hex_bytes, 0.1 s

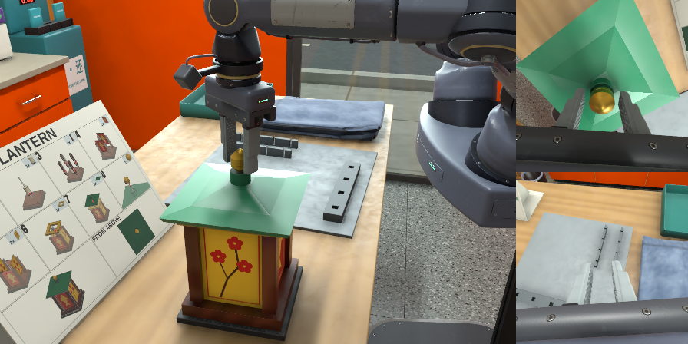R 202 235 1264, -71 71 2, 2 0 100, 24. L -29 318 679, 0 100 0, -61 0 79, 42. Base. Camera 582, 0 45 89, 100 1 0

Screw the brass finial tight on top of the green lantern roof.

800800800800800800C8F8057FE7FB7F17EF55E9E5800800800
